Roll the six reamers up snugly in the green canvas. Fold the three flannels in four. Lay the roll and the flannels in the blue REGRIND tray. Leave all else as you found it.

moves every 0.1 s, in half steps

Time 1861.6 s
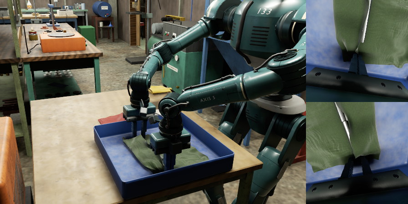C522 R488632478497600499408497461023e509568550 L515632425500600500592500539002e579547404

R504506503500500500497
R505506502
R505504502501500502497
R504504503
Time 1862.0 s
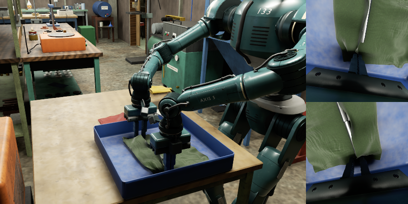C522 R489632478497600498408496461017e510568551 L515632425500600500592500539002e579547404

R504506503500500500497
hold
R504504503500500500497
R504504503
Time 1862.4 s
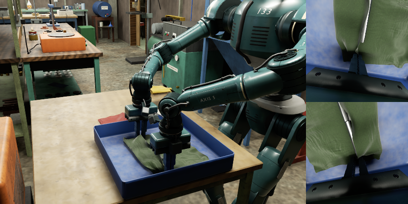C522 R489632478496600498408496461011e510568551 L515632425500600500592500539002e579547404

R504506503500500500497
R504506504
R504506504502500499497
R504506503
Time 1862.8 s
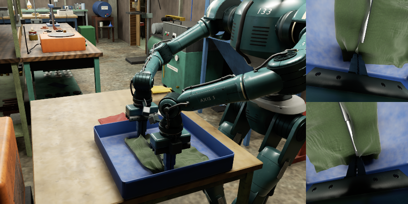C522 R490632479496600498408496461002e510568552 L515632425500600500592500539002e579547404

R505504502500500500497
hold
R504506503
R503506501502500499507
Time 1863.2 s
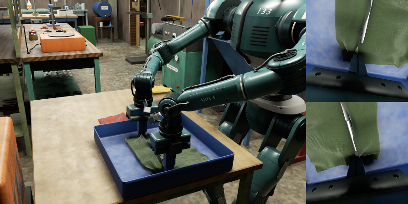C522 R490632479496600498408495461002e510569552 L515632425500600500592500539002e579547404

hold
R503504501
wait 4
R501504502500500500504 L500500500500500500504
hold
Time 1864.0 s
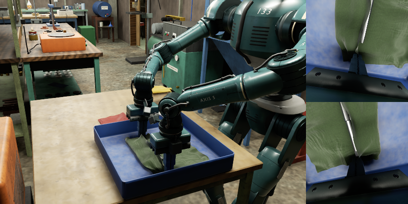C522 R490632479496600498408496461002e510569552 L515632425500600500592500539002e579547404

R501500502501500497500 L500498500
R501498502 L500494500
R500496500501500497500 L499494498
R502494499501500497500 L500494500
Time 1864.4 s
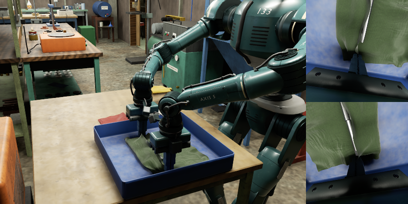C522 R490631479498600499408498461002e509568552 L515631425500600500592500539002e579546404

R500494500501500497500 L500494500
R500494500501500497500 L500494500
R500492500501500497500 L500494500
R500492500 L500492500
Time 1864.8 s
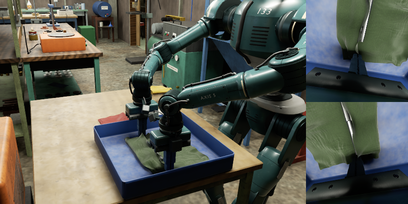C522 R491630479500600499408499461002e509568552 L515630425500600500592500539002e580546403

R501490502502500499500 L502490499
R502488504 L502490499
R502488504 L503488501
R504488504 L503488501
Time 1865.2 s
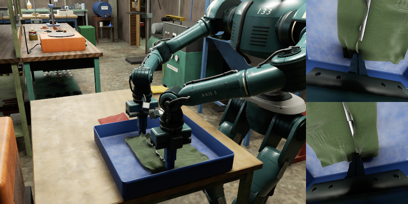C522 R491627480500600500408500461002e509567552 L515627425500600500592500539002e580544402

R504488504 L504488500
R504490504 L506490499
R507492505 L507492501
R510494506 L508494503
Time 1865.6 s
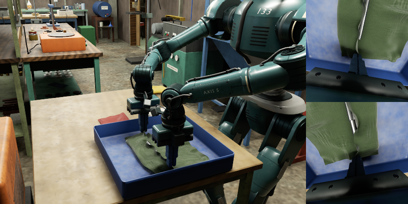C522 R492625481500600500408500461002e508566553 L517625425500600500592500539002e581543401

R510496506 L508496503
R510496506 L510496502
R507496505
R506498504 L504498500
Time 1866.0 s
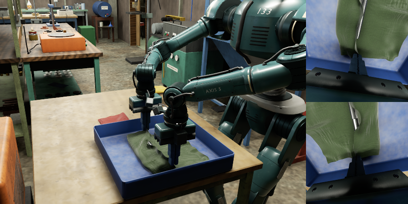C522 R494624482500600500408500461002e508567555 L518624425500600500592500539002e582543400

hold
hold
hold
hold
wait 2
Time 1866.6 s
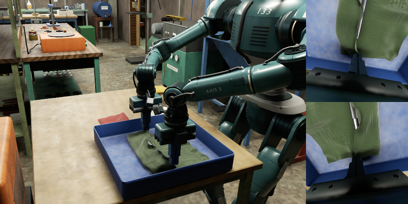C522 R494624482500600500408500461002e508567555 L518624425500600500592500539002e583543400

L503500501
L504500500
R499498503 L506500499
L507500501
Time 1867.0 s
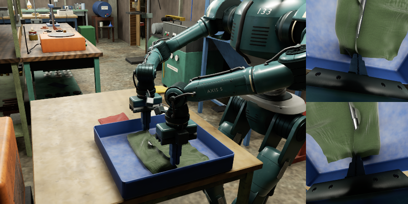C522 R494624482500600500408500461002e508567555 L519624425500600500592500539002e583543400

L508500503
R501498502 L509500500
L509500500501498502500e506494495
R499498503 L509500500e506494495
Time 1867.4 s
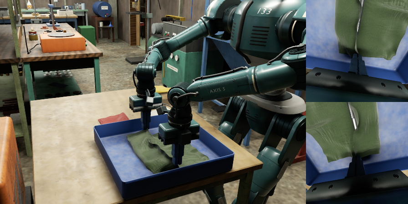C522 R494623483500600500408500461002e508566556 L521624426499600500592501540002e584542399

R500500504 L510500502500500500500e504494496
R502500504 L510500502
R502500504 L509500500
R502500504 L509500500
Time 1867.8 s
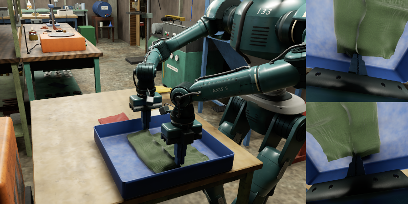C522 R494624483500600500408500461002e508567557 L523624426499600500592500539002e586541398

L510502502
R501500502 L507502501
R501500502 L504500500
hold
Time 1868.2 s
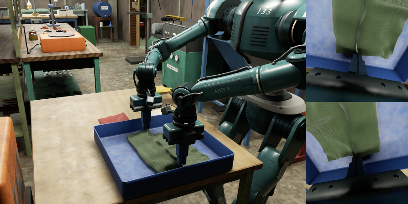C522 R494624484500600500408500461002e508567557 L524625426500600500592500539002e587541397

R501500502
hold
hold
hold
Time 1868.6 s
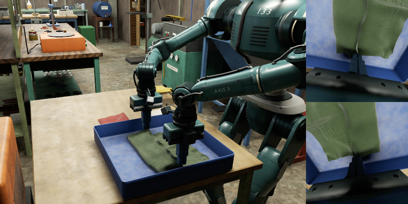C522 R494624484500600500408500461002e508567557 L524624426500600500592500539002e587541397

hold
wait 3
R500502500 L502502499
R503502501
R504504503 L502504499
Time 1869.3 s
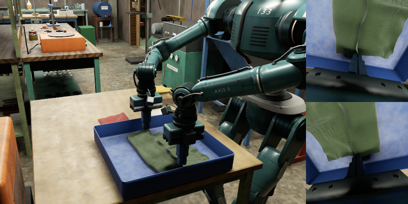C522 R494624484500600500408500461002e508567557 L524625426500600500592500539002e587541397

R504506503 L503506501
R504506504499500498500 L504506500
R504506504 L504506500
R504506504 L504504498
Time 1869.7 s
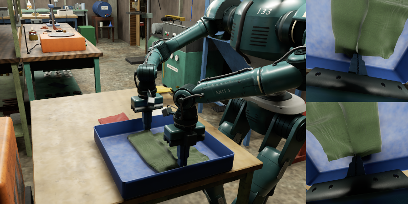C522 R495625485500600500408500461002e508568558 L525626426500600500592500539002e587542397

R506508504 L504504498
R506508504 L504506498
R504506504 L503506501
R504506503 L502506499
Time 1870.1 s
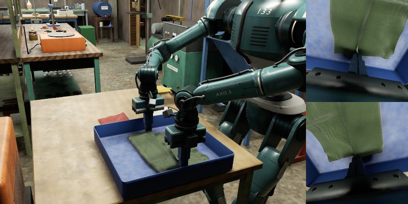C522 R496626485501600500408500461002e509568559 L526627426500600500592500539002e587542397

R504508503 L502506499
R504508503 L502508499
R502508504 L502508499
R502508504 L503508501
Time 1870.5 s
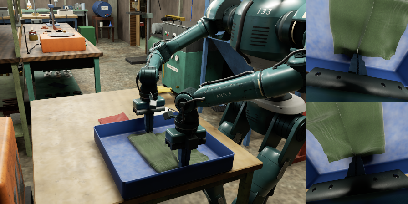C522 R497628486501600500408500461002e509569560 L526629426500600500592500539002e587543397

R504508503 L502508499
R504508503 L500508500
R504508503 L500508500
R502508504 L502508499
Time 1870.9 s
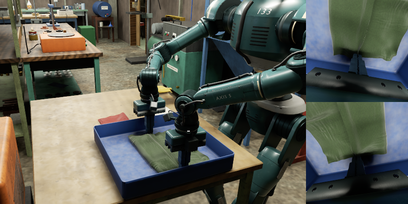C522 R498630486501600499408500461002e509570560 L526630426500600500592500539002e587544397

R502508504 L502508499
R502506504 L502506499
hold
R501502502
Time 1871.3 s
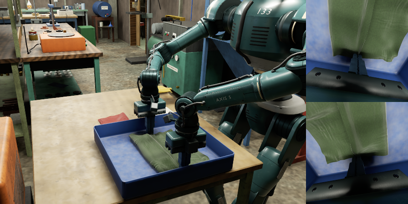C522 R498631487501600499408500461002e510570560 L526631426500600500592500539002e587545397

hold
hold
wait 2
L502502499
R501502502 L502502499499500498500
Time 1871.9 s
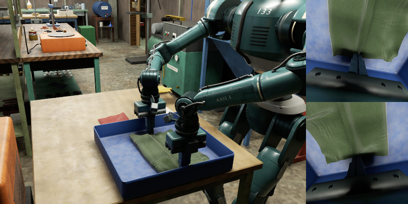C522 R498631487501600499408500461002e510570560 L526631426499600500592500539002e587545397

R502502504 L504504498
R504504504503498501500 L504504500
R502504504 L504504498
L501504497
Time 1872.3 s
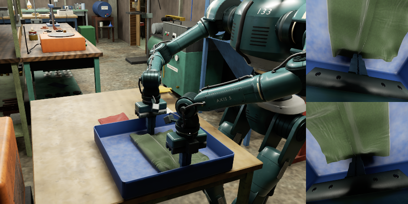C522 R499631487500600500408500460002e510571560 L527632426500600500592500539002e587545397

R496502500 L498502496
R493502499 L494502496
R492502497 L493502495
R492502497 L493502495
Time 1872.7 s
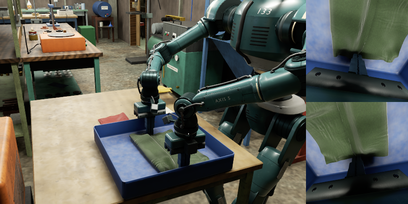C522 R498631487500600500408500460002e510570560 L526632425500600500592500539002e587545398

R492502497 L491502496
R490502498 L491502496
R490502498 L491502496
R489502496 L491502496
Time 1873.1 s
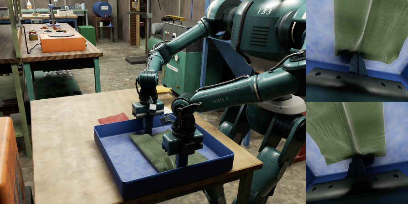C522 R496631486500600500408500460002e510570559 L524632424500600500592500539002e586545399

R489502496 L491502496
R490502498 L491502496
R490502498 L493502495
R489502496 L493502495
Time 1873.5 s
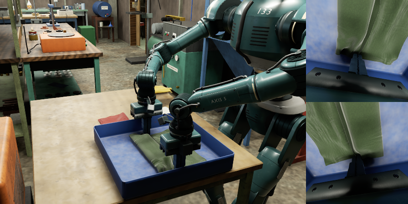C522 R495631485500600500408501460002e509570558 L522632424500600500592500539002e585546399

R489502496 L491504496
R489502496 L491504496
R487502497 L493502495
R487502497 L493502495
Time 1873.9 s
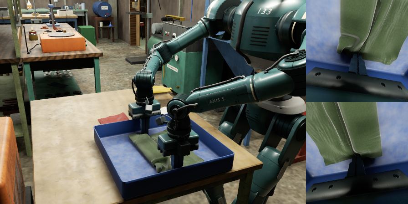C522 R493631485501600500408501460002e509570557 L520632423500600500592500539002e584546400

R487502497 L491504496
R489502496 L491502496
R490502498 L493502495
hold
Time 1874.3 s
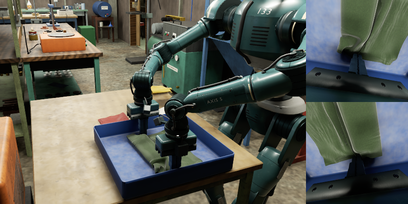C522 R492631484501600500408501460002e509569556 L519632423500600500592500539002e583546401

R494502501
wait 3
R496502500501502502500 L498502496
hold
L498502496
R494500501 L497502495
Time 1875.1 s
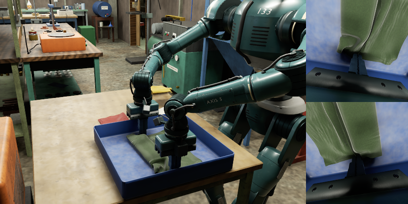C522 R491631484500600500408500460002e509569556 L519632422500600500592500539002e583546401

R492500502501502502500
R492500502 L495500494
R491500500 L493500495
R488500499 L492502493
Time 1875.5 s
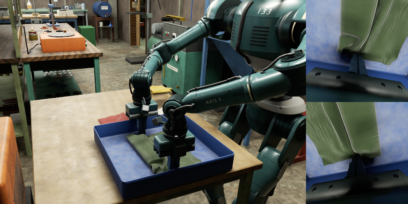C522 R490631484500600500408500461002e509569555 L518632422500600500592500539002e582547401

R487500497 L492502493
R487500497 L490500494
R486502498 L490500494
R486500498 L490502494
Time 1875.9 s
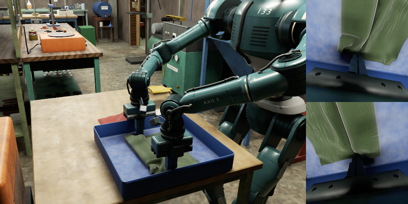C522 R488631483500600500408500461002e509569554 L516632421500600500592500539002e581547402

R488500499 L492502493
R488500499 L492500493
R487500497 L492500493
R486500498 L490502494
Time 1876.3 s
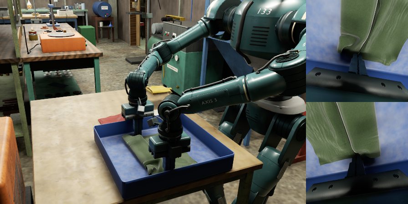C522 R486631482500600500408500461002e509568553 L514632420500600500592500539002e580547403

R486500498 L490502494
R487500497 L490500494
R487500497 L492500493
R487500497 L492502493
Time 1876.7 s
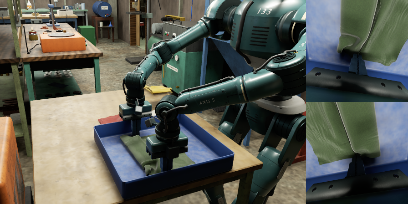C522 R485631481500600500408500461002e509568551 L512632420500600500592500539002e579548404

R486500498 L490502494
R486500498 L490500494
R487500497 L490500494
R487500497 L492502493
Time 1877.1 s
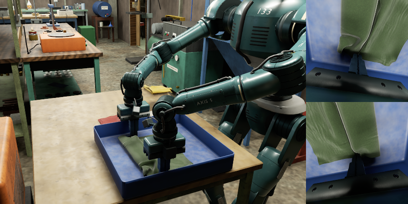C522 R483631481500600500408500461002e509567550 L510632419500600500592500539002e578548406

L495502494
R493500499 L496500496
hold
L498502496
hold
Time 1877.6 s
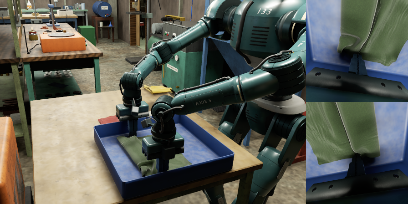C522 R482631480500600500408500461002e509567549 L509632418500600500592500539002e577548406

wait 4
R494502501
L498500496e496494502
R491500500499500503500 L495502494e491492504
R488500499 L492502493498500501500e496498504
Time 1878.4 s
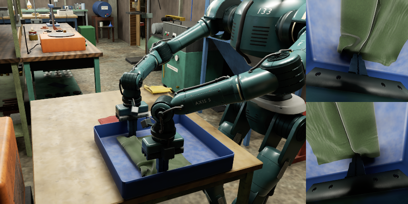C522 R481631480499600500408499461002e509567549 L509632418500600500592500539002e576547407

R486500498 L490500494e494502505
R485500496 L489502492
R486500498 L489500492496500502500
R486500498499502503500 L489500492
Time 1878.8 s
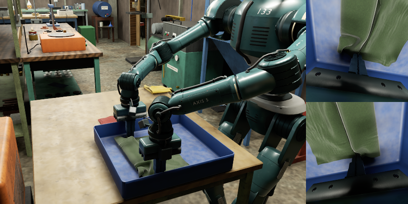C522 R479631479499600500408499461002e509566547 L507632417499600500592501539002e575548408

R486500498 L490502494
R486500498 L490502494
R485500496501500502500 L489500492498500501500
R485500496 L489500492
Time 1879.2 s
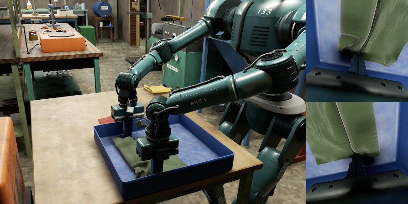C522 R477631478499600499408498461002e509566546 L505632416499600499592502539002e574548409

R486500498500500504500 L489500492
R486500498 L490500494499500503500
R486502498 L490502494
R486502498 L489502492
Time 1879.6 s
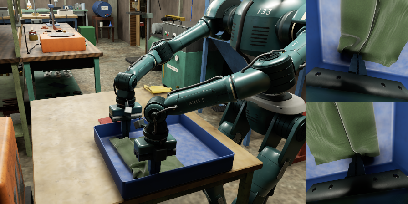C522 R475631477497600499408497461002e510565544 L503632415498600499592503538002e573549410

R486500498499500503500 L489500492498498501500
R486500498 L490500494496498502500
R486500498 L490500494
R486500498500502504500 L489502492497500504500
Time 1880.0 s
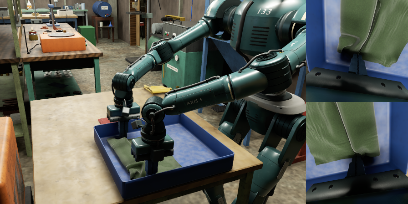C522 R473631477497600498408496461002e510565543 L501632415497600498592504539002e572549412

R486500498 L489502492
R486500498500500504500 L489500492
R486500498 L490500494498500501500
R486500498 L490500494497500504500
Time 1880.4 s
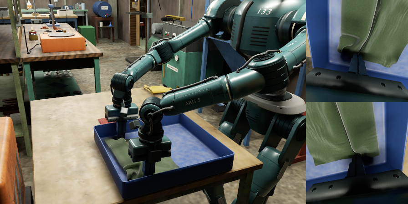C522 R471631476494600497408494461002e510564542 L499632414495600497592505539002e571550413

R487500497500502504500 L489500492
R487500497 L489502492
R487500500499500503500 L490500494499500503500
R486500498499500503500 L490500494497500504500
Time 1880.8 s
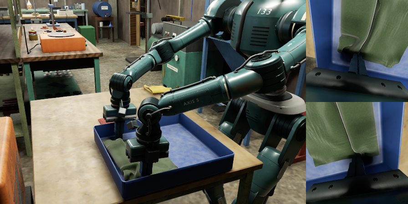C522 R469631475493600497408492461002e510564540 L497632413493600497592507538002e570550415

R487500497 L489500492
R487500497500500504500 L489500492
R486500498 L490500494499498503500
R488500499500500504500 L490500494497498504500
